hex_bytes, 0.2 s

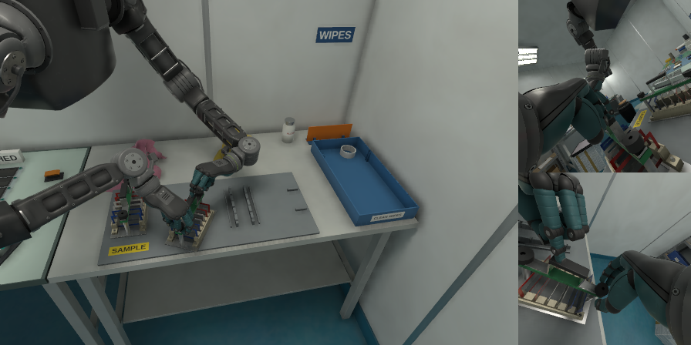R -194 669 573, -1 100 1, 93 1 -38, 35, tips 15 22 124, 24 71 125, 7 72 125, -10 40 66. L -164 636 667, -49 70 -51, 49 71 50, 0, tips 21 -44 80, 17 -47 124, 6 -44 74, -10 -40 66. Base. Camera 1568, 3 63 77, 100 -5 0

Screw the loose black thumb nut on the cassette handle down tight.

8008008008027F465AA08800800800800800800800800800800800800800800800800800800FFF800800800800800800800800800800800800800800800
